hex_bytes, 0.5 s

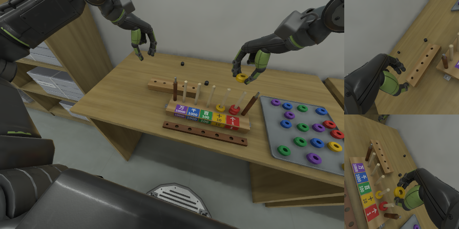R 223 228 338, 0 100 2, -39 -2 92, 29, tips 15 24 124, 24 66 125, 6 68 125, -10 42 56, -22 41 51. L -99 222 470, 2 100 2, -66 3 -75, 32, tips 15 -23 124, 24 -70 125, 6 -71 126, -10 -40 66, -21 -40 59. Base. Camera 1223, 0 78 62, 100 0 0

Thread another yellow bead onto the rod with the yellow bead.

8DF8468008058117F2DBB7FE80E800800800800800800800800800800800800800801800800800800800AA3800800800800800800800800800800800800800800800800800800
